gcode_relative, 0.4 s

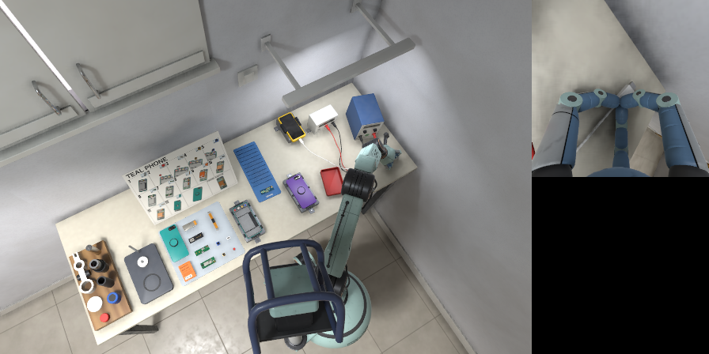R 201 -665 7, -23 -58 -78, -95 -4 31, 4, tips 0 -10 133, 7 4 133, -8 7 133. Base. Camera -10 294 1596, 29 -24 -92, -61 -79 1

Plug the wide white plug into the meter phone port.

G91 G1 X0.4 Y0.2 Z8.5 A0.0 B0.0 C0.0 S0.0
M100 (thumb) 0.0 0.2 -1.4
M100 (index) -2.3 -2.0 -2.9
M100 (middle) 2.1 -1.0 -2.7
